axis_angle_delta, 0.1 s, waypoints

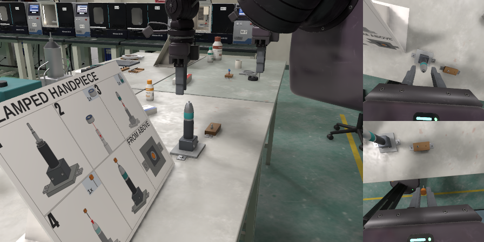R 401 -141 221, -2 -1 -100, 56 -83 0, 14. L 458 106 184, 0 0 -100, 70 -71 0, 40. Base. Camera -209 601 395, 75 -56 -34, -60 -80 1

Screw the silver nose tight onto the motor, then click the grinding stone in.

right position: 1.1 5.3 0.3; rotation: 0.78 -0.63 0.00 1.1; gripper: 0.0
left position: 2.9 3.4 1.8; rotation: 0.00 0.01 1.00 5.9
base: 0.0 0.0 0.0
